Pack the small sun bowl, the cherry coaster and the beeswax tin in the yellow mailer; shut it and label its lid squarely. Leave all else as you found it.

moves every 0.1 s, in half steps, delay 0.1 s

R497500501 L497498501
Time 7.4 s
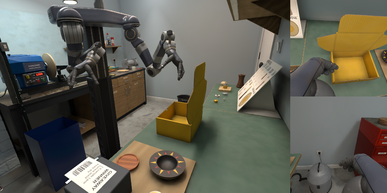C519 R425536423526582449419490442096t515488623i521606624m504606625r487607622l472604602e376526510 L532533450448573456415461535096t515512623i521394624m504394625r487393622l472396602e515540534

R501498498499496502500 L499498502501502498500
R507496492499490506500 L501496503500504496500
R516496484499484511500 L501494505499506493500
R523496476497476514500 L503492506500510491500
R528494470497470517500 L506490506500514488500
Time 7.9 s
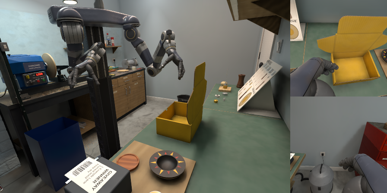C519 R428535420526583451426485435096t515488623i521606624m504606625r487607622l472604602e377528508 L533532450450575458415464539096t515512623i521394624m504394625r487393622l472396602e516539535

R530492471497468517500 L508490507501516487500
R528492470497468517500 L508488509500516484500
R528492470497468517500 L507488511500518484500
R528492470496470519500 L506488510500518484500
R529492473495470518500 L507488508502516485500
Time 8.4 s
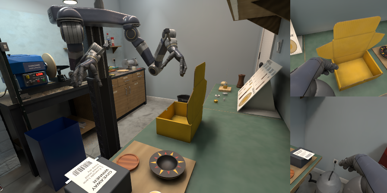C519 R436534412525587457453472416096t515488623i521606624m504606625r487607622l472604602e382535501 L536529453454582466418476552096t515512623i521394624m504394625r487393622l472396602e519537536

R529492473496468516500 L508488507502516485500
R527492472497468517500 L508490509500516484500
R527492472496468516500 L508488509500518484500
R526492474496468516500 L507488508500518484500
R526492474496468516500 L507488508500516484500
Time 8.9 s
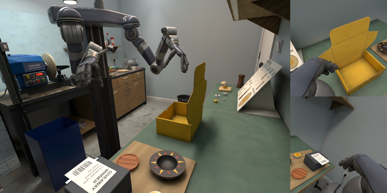C519 R445532404523589461486464408096t515488623i521606624m504606625r487607622l472604602e388542492 L539527455463589474425488565096t515512623i521394624m504394625r487393622l472396602e522535537

R526492474496468516500 L508488509502516485500
R526492474494468515500 L508488509502516485500
R526492475494468515500 L506490510499516486500
R523492476496468516500 L506488510499518486500
R523492476496468516500 L506488510502518485500
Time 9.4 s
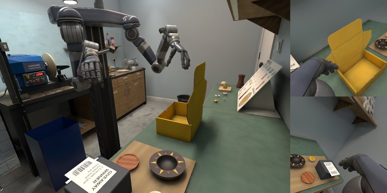C519 R453530396521591464520460411096t515488623i521606624m504606625r487607622l472604602e394547480 L542524458472594479435498576096t515512623i521394624m504394625r487393622l472396602e524533539

R525492477495466513500 L507490508502516485500
R525492477495466513500 L507490508500516484500e511490513
R525492477495468513500 L507488511500518484500
R524492479495468513500 L506488510500518484500
R522492478495466513500 L508490509500516484500
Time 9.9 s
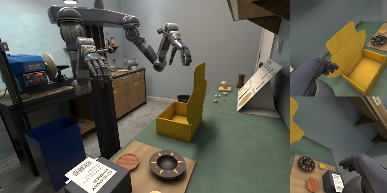C519 R460528390519592466553461424096t515488623i521606624m504606625r487607622l472604602e401549465 L545521460484597484449506586096t515512623i521394624m504394625r487393622l472396602e527531542

R522492478495466513500 L507490508502516485500
R521492480496466511500 L506488510502516485500
R521492480494466510500 L507488511500518484500
R521492480494466510500 L507490511499518486500
R520492481496466511500 L507490511501516487500
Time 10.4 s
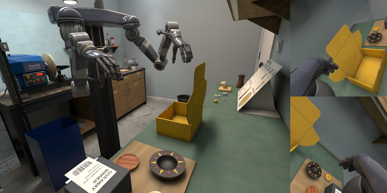C519 R467526383518593468579466448096t515488623i521606624m504606625r487607622l472604602e405548449 L548519463497599486466512593096t515512623i521394624m504394625r487393622l472396602e529529544

R520492481496468511500 L506488510502516485500
R520492481494468510500 L506490510500516484500
R520492481495466509500 L506490510500518484500
R517492482495466509500 L507490511500518484500
R517492482495466509500e500474447 L507490511500516484500
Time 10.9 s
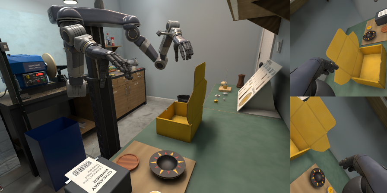C519 R473525378519593470594474478096t515488623i521606624m504606625r487607622l472604602e408543434 L551516465509599486484515597096t515512623i521394624m504394625r487393622l472396602e530527546

R518492485497466510500 L507490511502516485500
R516492484497466510500 L506490510502518485500
R516492484495464509500 L507490511500516484500
R518490485496464507500 L507490511500516484500
R517490487496466507500 L506490510501518487500
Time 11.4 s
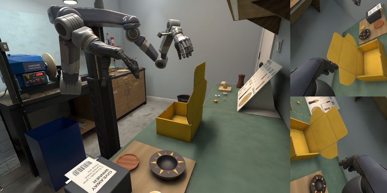C519 R478523373520594473598483512096t515488623i521606624m504606625r487607622l472604602e409535420 L554513468522596484502516599096t515512623i521394624m504394625r487393622l472396602e531526549

R515492486496466507500 L507490511501516487500
R515492486496466507500 L507492511501514487500
R513492489496472507500 L505494507500510491500
R508494493497480505500 L501494505499506493500
R502496497499488502500 L500496504500504496500
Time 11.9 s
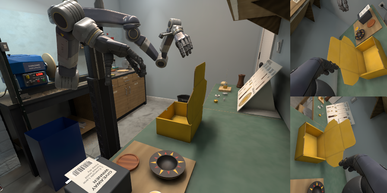C519 R483521369521595476590491542096t515488623i521606624m504606625r487607622l472604602e412526409 L556511470530594481516514598096t515512623i521394624m504394625r487393622l472396602e532525551

hold
hold
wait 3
L496498502
hold
hold
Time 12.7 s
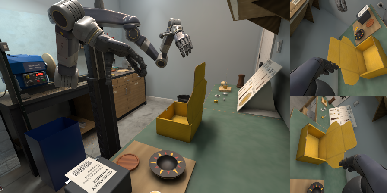C519 R483521368521595476589491545096t515488623i521606624m504606625r487607622l472604602e413524408 L556511470531593481518514597096t515512623i521394624m504394625r487393622l472396602e532524551

hold
B502496504
B506485515
B512471530
B518459541
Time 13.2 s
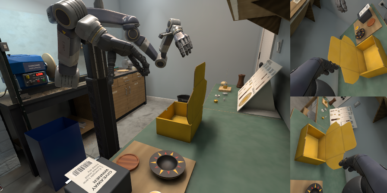C519 R485520368522595476588491546096t515488623i521606624m504606625r487607622l472604602e414524405 L557511471531593481516514598096t515512623i521394624m504394625r487393622l472396602e530524551

B522452547
B523450549
R499500502 B521454547
B517462539
B511474527
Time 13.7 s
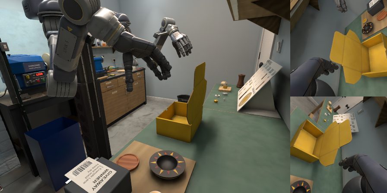C519 R500521352526595481579491561096t515488623i521606624m504606625r487607622l472604602e425524378 L553511466534593488499513599096t515512623i521394624m504394625r487393622l472396602e514524542

B505489512
hold
hold
hold
hold
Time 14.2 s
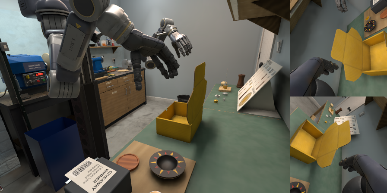C519 R506520351526595482576491565096t515488623i521606624m504606625r487607622l472604602e429524372 L553511468535593489494514599096t515512623i521394624m504394625r487393622l472396602e509525540

hold
hold
hold
hold
hold
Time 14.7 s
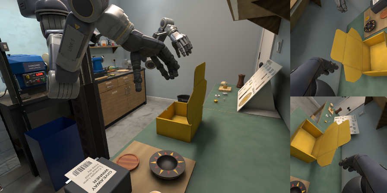C519 R506521350526595482576491565096t515488623i521606624m504606625r487607622l472604602e429524371 L552511466535593489494514599096t515512623i521394624m504394625r487393622l472396602e509524539

hold
R497504500 L497504500
R499514499e501512499 L499514499e501514499
R497524500e503526497 L497524500e504526498
R499534501e503536497 L499534501e504536498
